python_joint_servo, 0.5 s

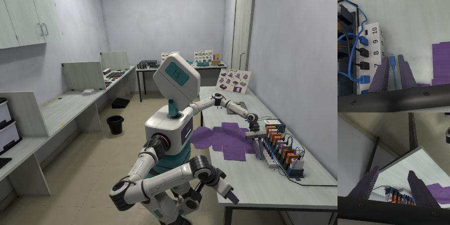R joints 106 86 -80 109 -63 83 152, 427 -330 212, 33 47 -82, -82 57 0, 70. L joints 99 61 -111 90 -64 50 -55, 559 266 22, 29 -46 -84, -93 -33 -13, 22. Torso joints 243. Base. Camera 480 -967 860, -39 83 -40, 92 40 -6
right.servo_j([1.846, 1.508, -1.402, 1.905, -1.100, 1.443, 2.654])
right.gripper.move(0.070)
left.servo_j([1.725, 1.062, -1.935, 1.562, -1.116, 0.871, -0.967])
left.gripper.move(0.022)
torso.move(0.243)
base.move(0.000, 0.000, 0.000)

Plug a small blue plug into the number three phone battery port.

right.servo_j([1.846, 1.507, -1.402, 1.905, -1.100, 1.443, 2.654])
left.servo_j([1.712, 1.061, -1.935, 1.561, -1.119, 0.854, -0.974])
left.gripper.move(0.000)
